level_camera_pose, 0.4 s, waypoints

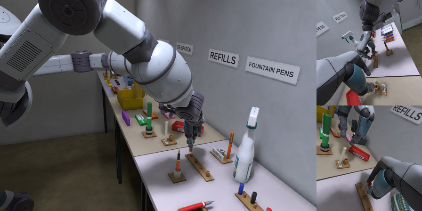R 160 461 774, 4 100 6, 49 -7 87, 0, tips 21 42 152, 24 71 154, 9 54 80. L 55 390 920, 1 100 0, -74 0 68, 14, tips 21 -34 153, 23 -82 155, 9 -54 93. Camera 559, 1 36 93, 100 -3 0
R540615444504600506549493587000t500500500i500500500m500500500 L514597480501600500426500568014t500500500i500500500m500500500

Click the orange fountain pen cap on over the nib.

R538605439502600507527493596001t501507498i501494498m500501499 L514597480500600500426500567014
